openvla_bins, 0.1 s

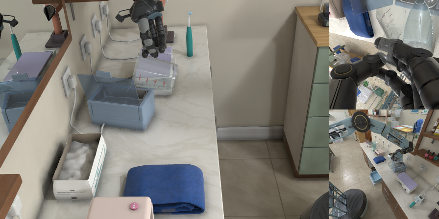R -37 -196 1352, 21 98 -5, 29 -2 96, 0, tips 0 -7 173, 30 -7 173, 0 13 178, -30 -8 173. Camera 872, -6 -83 -56

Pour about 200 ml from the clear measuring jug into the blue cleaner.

128 128 128 128 128 128 1 128 128 128 128 128 128 128 128 128 128 128 128
